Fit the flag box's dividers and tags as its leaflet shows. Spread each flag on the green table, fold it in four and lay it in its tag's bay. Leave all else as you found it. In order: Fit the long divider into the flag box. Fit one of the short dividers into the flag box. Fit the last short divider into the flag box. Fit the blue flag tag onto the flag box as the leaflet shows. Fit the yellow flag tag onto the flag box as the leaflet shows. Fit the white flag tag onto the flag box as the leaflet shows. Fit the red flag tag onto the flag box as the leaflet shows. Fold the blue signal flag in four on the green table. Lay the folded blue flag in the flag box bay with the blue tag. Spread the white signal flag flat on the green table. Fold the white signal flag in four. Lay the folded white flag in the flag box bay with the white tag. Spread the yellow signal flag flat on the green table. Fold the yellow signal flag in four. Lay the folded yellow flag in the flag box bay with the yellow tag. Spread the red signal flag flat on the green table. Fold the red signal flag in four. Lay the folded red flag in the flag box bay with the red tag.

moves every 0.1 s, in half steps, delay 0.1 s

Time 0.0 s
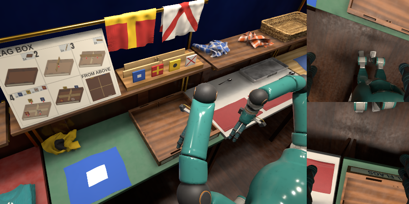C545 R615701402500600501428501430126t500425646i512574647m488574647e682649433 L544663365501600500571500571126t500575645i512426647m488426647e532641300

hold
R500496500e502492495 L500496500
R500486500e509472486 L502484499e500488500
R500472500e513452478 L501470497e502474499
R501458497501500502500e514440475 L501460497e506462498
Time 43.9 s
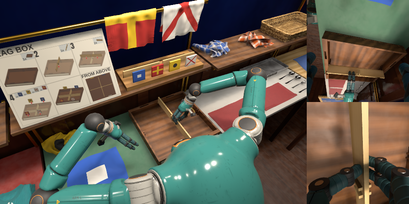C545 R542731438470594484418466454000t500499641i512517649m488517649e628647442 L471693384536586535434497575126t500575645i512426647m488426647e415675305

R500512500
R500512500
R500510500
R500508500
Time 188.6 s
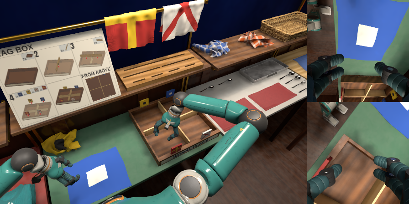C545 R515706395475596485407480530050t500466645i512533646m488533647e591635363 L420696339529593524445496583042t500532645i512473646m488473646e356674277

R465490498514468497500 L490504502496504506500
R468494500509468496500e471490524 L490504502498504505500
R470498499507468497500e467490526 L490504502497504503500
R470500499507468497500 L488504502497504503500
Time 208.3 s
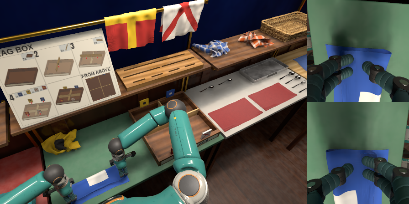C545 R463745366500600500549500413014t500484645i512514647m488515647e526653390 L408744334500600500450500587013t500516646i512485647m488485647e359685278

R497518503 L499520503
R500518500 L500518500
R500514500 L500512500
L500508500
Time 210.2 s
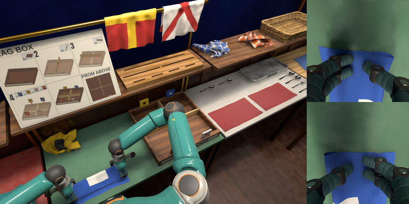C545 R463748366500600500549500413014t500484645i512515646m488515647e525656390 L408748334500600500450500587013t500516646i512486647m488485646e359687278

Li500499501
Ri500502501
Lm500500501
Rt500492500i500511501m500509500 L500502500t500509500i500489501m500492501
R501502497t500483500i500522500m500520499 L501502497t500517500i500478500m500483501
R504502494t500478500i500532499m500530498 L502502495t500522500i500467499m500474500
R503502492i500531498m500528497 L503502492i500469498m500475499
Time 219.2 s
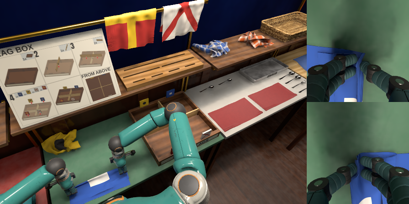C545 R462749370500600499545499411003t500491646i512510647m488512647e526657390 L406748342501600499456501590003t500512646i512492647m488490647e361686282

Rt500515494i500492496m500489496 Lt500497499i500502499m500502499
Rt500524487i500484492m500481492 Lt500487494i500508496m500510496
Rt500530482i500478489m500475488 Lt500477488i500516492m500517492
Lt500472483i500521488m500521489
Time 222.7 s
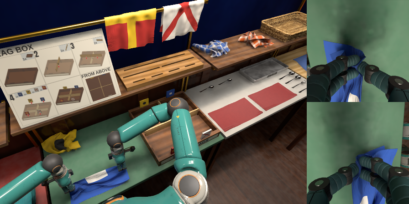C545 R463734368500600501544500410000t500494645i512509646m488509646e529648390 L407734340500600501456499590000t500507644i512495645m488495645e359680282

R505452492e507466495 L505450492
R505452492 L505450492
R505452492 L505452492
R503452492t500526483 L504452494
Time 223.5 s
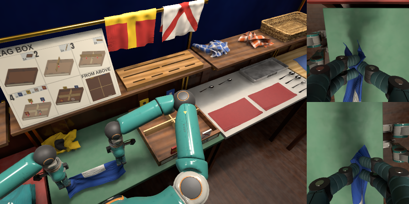C545 R465713365500600501544500410000t500495645i512509646m488508646e533636388 L409713337500600500456499590000t500507644i512495645m488495645e357668284

R503468497 L502468495e496462500
R503478497 L502476495
R501488497 L501488497
hold
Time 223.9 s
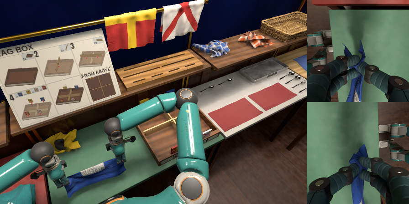C545 R465708364500600500544500410000t500495645i512509646m488508646e535634387 L409708336500600500456500590000t500507644i512495645m488495645e357663284

hold
hold
hold
hold
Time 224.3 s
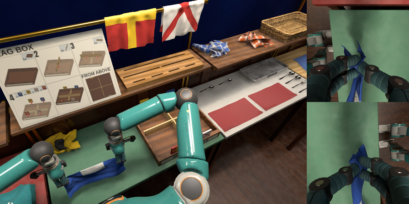C545 R465708364500600500544500410000t500495645i512509646m488508646e535634387 L409708336500600500456500590000t500507644i512495645m488495645e357663284

L500500500
hold
hold
hold
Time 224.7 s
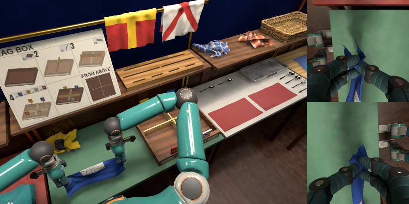C545 R465708364500600500544500410000t500495645i512509646m488508646e535634387 L409708336500600500456500590000t500507644i512495645m488495645e357663284

hold
hold
hold
hold
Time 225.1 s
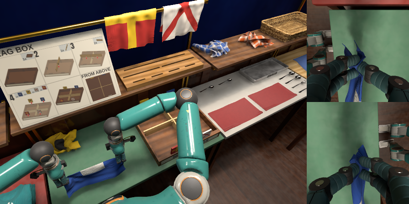C545 R465708364500600500544500410000t500495645i512509646m488508646e535634387 L409708336500600500456500590000t500507644i512495645m488495645e357663284

hold
hold
hold
hold
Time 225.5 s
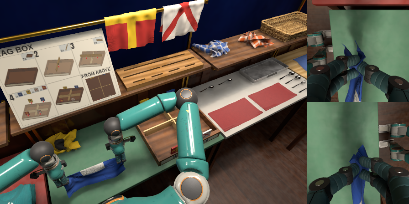C545 R465708364500600500544500410000t500495645i512509646m488508646e535634387 L409708336500600500456500590000t500507644i512495645m488495645e357663284

hold
hold
hold
R501504491500506500500 L495504504500506500500
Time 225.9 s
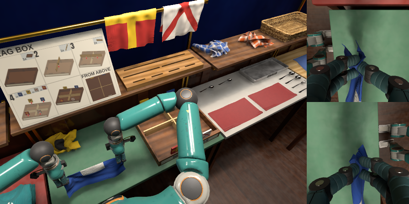C545 R465708364500600500544500410000t500495645i512509646m488508646e535634387 L409708336500600500456500590000t500507644i512495645m488495645e357663284

R501508480500514500500 L488508507500514500500
R501512470500520500500 L483512511500520500500
R501514463500524500500e482494498 L482514514500524500500
R499516460500526500500 L482514515500526500500
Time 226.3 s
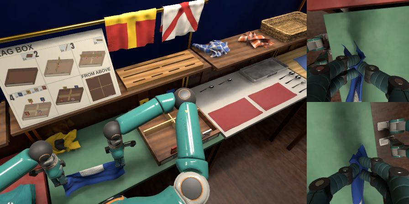C545 R465710358500600501531501405000t500495645i512509646m488508646e532633387 L406710338500600500469500595000t500507644i512495645m488495645e357664283

R499516458500528500500 L483514517501528502500
R498514456500530500500 L483514517501530502500
R496516457499530498500 L485516517500530500500
R494516457499530498500 L488516518500528500500
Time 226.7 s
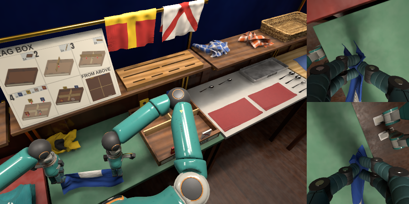C545 R465714349500600501510501401000t500495645i512509646m488508646e525633387 L403713342500600500490500599000t500507644i512495645m488495645e357666284

R492518458500528500500 L488518520501526502500
R492520469498524501500 L492518523501524502500
R495522482498520501500 L494522524500520500500
R500526504500512500500 L498526529500512500500
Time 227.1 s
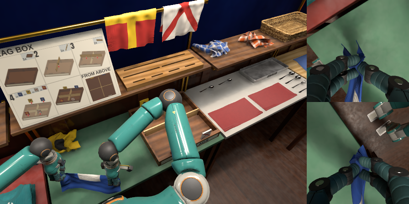C545 R463718342500600501492501400000t500495645i512509646m488508646e519635386 L401718347500600500508500600000t500507644i512495645m488495645e358668286

R502530521 L502530532
R503534531500502500500 L502532533
R505534535e517516506 L502534533
R506532536 L503532535
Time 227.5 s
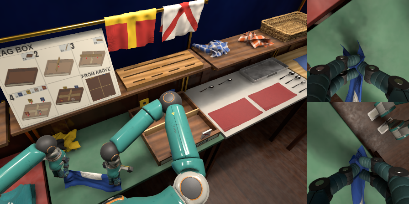C545 R463725347500600501490501401000t500495645i512509646m488508646e521640388 L402725354500600500510500600000t500507644i512495645m488495645e361671291

R504530539 L501530536
R504532539 L501532536
R505532541 L504530537
R507530540 L504528537
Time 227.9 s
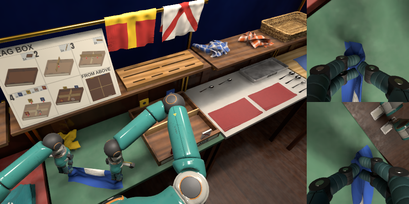C545 R464731356500600501490501401000t500495645i512509646m488508646e524644389 L402731362500600500510500600000t500507644i512495645m488495645e366675296

R506530538 L502530538
R504530539 L502530538
R504532539 L504530537
R507532540 L504530537
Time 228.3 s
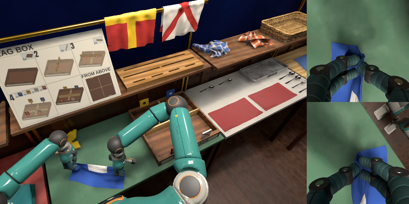C545 R465738363500600500490500401000t500495645i512509646m488508646e528648390 L403738370500600500510500600000t500507644i512495645m488495645e371678302

R507532540 L503532535
R505530541 L501530536
R505528541 L502528538
R506526538e507508502 L503524535
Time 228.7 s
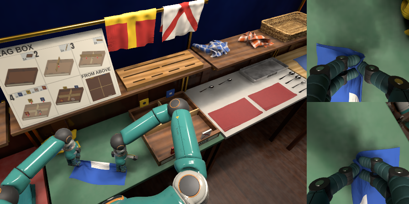C545 R466744372500600500490500401000t500495645i512509646m488508646e530652390 L404744378500600500510500600000t500507644i512495645m488495645e377680308

R507522534 L502522532
R505516528 L502518527
R504514522 L502512521
R503508514
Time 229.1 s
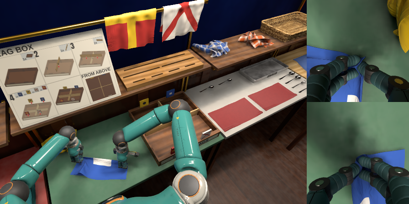C545 R466748377500600500490500401000t500495645i512509646m488508646e531653391 L405748384500600500510500600000t500507644i512495645m488495645e382682312

L499504503
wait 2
Ri500480490 Lt500476485i500519490m500517491
Rt500516489i500487493m500488493 Lt500485491i500511494m500509495
Rt500496497i500502498m500503498 Lt500503498i500494499m500494500
Rt500482501i500513501m500514501 Lt500515501i500483501m500484502
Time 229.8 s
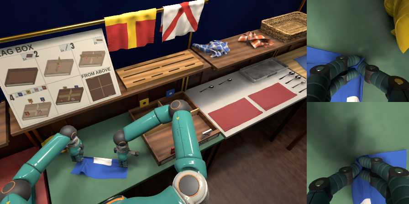C545 R467748378500600500490500401000t500495644i512509646m488508646e531653391 L405748384500600500510500600000t500507644i512495645m488495645e383682313

Rt500480502i500515502m500516502 Lt500518502i500481502m500482502
Rt500484502m500514502 Lm500483502
Rt500494500i500505500m500506500 Lt500506501i500494501m500488501
Rt500499500 Lt500501500m500492500
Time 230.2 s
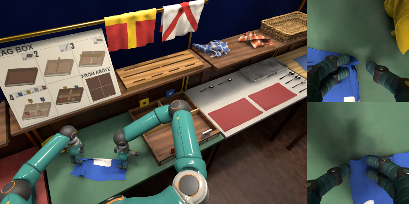C545 R467748378501600500490500401030t500475646i512522647m488523647e531653391 L404748384500600500509500600030t500524645i512477647m488477647e383682313

Lm500495500
Lm500501500
Li500501500m500504500
Lm500505500
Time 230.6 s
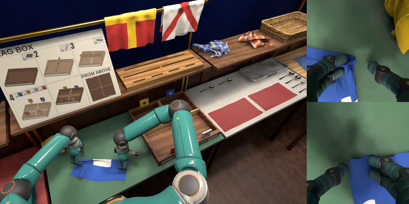C545 R467748378501600500490500401031t500475645i512523646m488523646e531653391 L405748384500600500509500600032t500524645i512476647m488473647e383682313

Rm500499500
hold
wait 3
R499486503t500497500i500503500m500503500 L500486504t500503500i500497500m500498500
R500472506500498500500 L500472506
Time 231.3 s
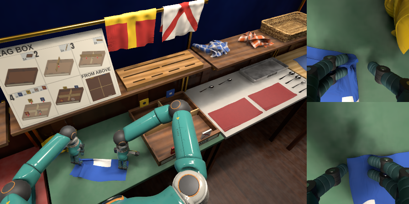C545 R467748378501600500490500401031t500475645i512523646m488523646e531653391 L405748384500600500510500600030t500524645i512477647m488476646e383681313

R500464511500494500500t500498500 L502462499500494500500m500498500
R502464510500490500500 L504462483500488500500
R497466508500482500500 L504466466500482500500
R493472505500474500500 L505472453500476500500
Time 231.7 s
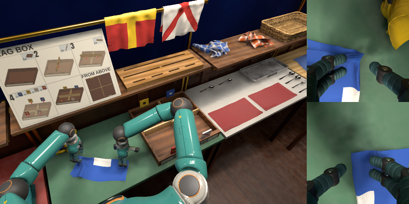C545 R467741380500600500496500400036t500473645i512526646m488525646e533649390 L405740382500600500504500600035t500527645i512474647m488474647e379678311

R493476505500472500500 L507476446499472498500
R493476503500472500500 L509476445499470498500
R490476502500472500500e492482497 L510476447499472498500e468492467
R487474501500472500500 L511476446500472500500
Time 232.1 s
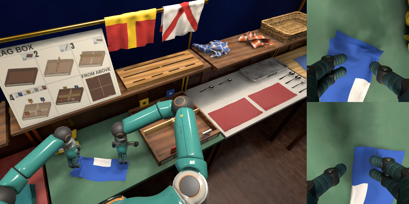C545 R465734381500600500519500402036t500473645i512526646m488526646e533646390 L407734370500600501481499598035t500527645i512474647m488474647e371678303

R485476499500472500500 L511478446499472498500
R485478499500472500500 L515480449499472498500
R485478499500474500500 L515478456499474498500
R487480499500476500500 L515480460497476499500
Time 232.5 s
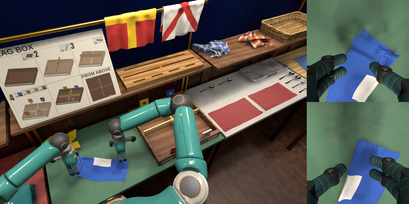C545 R462730381500600500537500407036t500473645i512526646m488526646e531644389 L409730360500600501463499593035t500527645i512474647m488474647e366677297

R490484495500480500500 L511484468497480499500
R492488497500486500500 L508488477500486500500
R495494498 L504494488500492500500
R498498501500498500500
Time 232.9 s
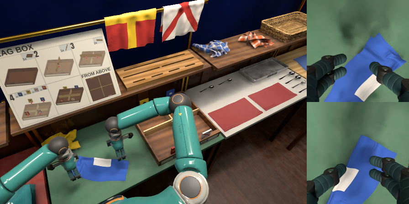C545 R460727380500600500549500413036t500473645i512526646m488526646e530643389 L411727353500600501451499587035t500527645i512474647m488474647e365677295

L500500500
hold
hold
R493504505500494500500 L506502500500494500500
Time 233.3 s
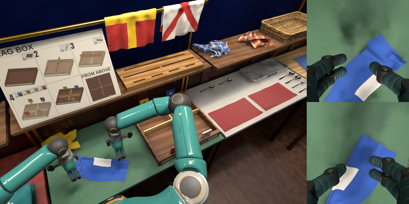C545 R460727380500600500549500413036t500473645i512526646m488526646e530643389 L411727353500600501451500587035t500527645i512474647m488474647e365677295

R484506508501486502500 L514506497500486500500
R476510511501480502500 L519510495499480498500
R473510513500476500500 L521512494501476497500
R471512513500474500500 L524512495501474497500
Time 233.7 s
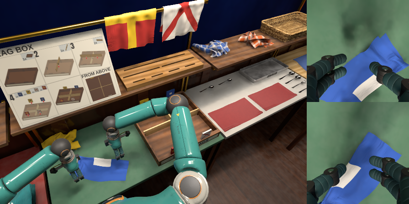C545 R455728383500600500560500420036t500473645i512526646m488526646e526645389 L415728352501600501439500579035t500527645i512474647m488474647e366679295

R470512512499472503500e473510497 L525512497500472500500
R469512510499470503500 L526514501500472500500
R469512508501470502500 L527514503501472497500
R469514503500472500500 L525514503501472497500
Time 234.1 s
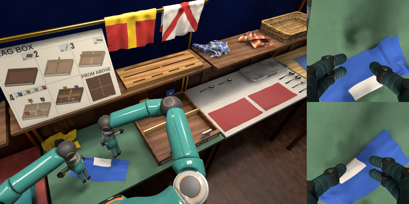C545 R449731385499600499576500435036t500473645i512526646m488526646e520648389 L421731352501600501424500565035t500527645i512474647m488474647e369682297

R471512503500472500500 L524512506502472499500
R472512500498472501500 L523512508502472499500
R474514499499472503500 L521512511501470497500
R474514499501472502500 L520512512501470497500
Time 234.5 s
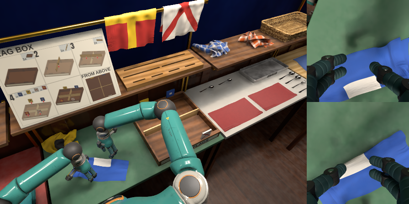C545 R443734385499600498588500453036t500473645i512526646m488526646e514652388 L425734354501600503412500547035t500527645i512474647m488474647e372685300

R475514497500472500500 L520514514502472499500
R476514494498472501500e474508493 L518516514500472500500
R477518492498472501500 L517518515500472500500
R481524490501472502500 L515522516502472499500
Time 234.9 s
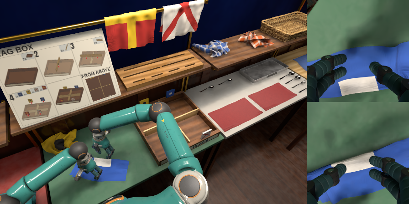C545 R437737384500600497596500472036t500473645i512526646m488526646e509654386 L429737357501600503404500527035t500527645i512474647m488474647e376688303

R485532489500472500500 L516530513502472499500
R487534490500478500500 L513536510500478500500
R493536492500484500500 L507538508500484500500
R496536495 L504534505500492500500
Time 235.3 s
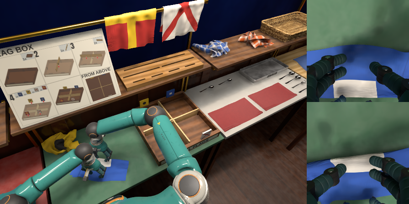C545 R435744381500600496599499489036t500473645i512526646m488526646e505659385 L432744359500600504401500511035t500527645i512474647m488474647e380693304

R499530498501496502500 L501528502
R500516500 L500516500
hold
R500500500 L500502500
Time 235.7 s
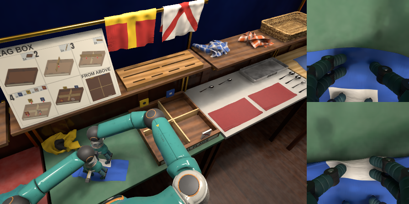C545 R435748381500600497600500491036t500473645i512526646m488526646e505662385 L432748360500600504400500510035t500527645i512475647m488474647e380695304

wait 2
Li500499500
hold
R500502500
R500504500 L500502500
R500506500 L500504500i500499500
R500506500
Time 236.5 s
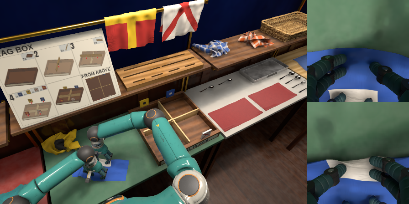C545 R435749381499600497600500491036t500473645i512526646m488526646e505662385 L432748360500600504400500510035t500527645i512475646m488474647e380695303

R500506500 L500506500
Rt500499500 Li500498500
Rm500501501
Li500498501
R500506500i500500501 Lm500499500
hold
Rt500499501 Li500498502
Li500497502
hold
Rt500505500i500495500m500495500 Lt500495500i500503501m500504500
Li500504500
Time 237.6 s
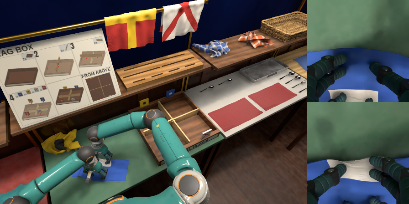C545 R435749381500600497600500491034t500474646i512525647m488525647e504662385 L433749360501600504400500510034t500526645i512475646m488475646e380695303

R500506500t500505500i500495500m500495500 Lm500504500
R500504500t500505500i500495500m500495500 Lt500496500i500504500m500504500
Rt500505500i500495500m500495500 Lt500496500m500504500
Rt500505500i500495500m500495500 Lt500496500i500503501m500504500
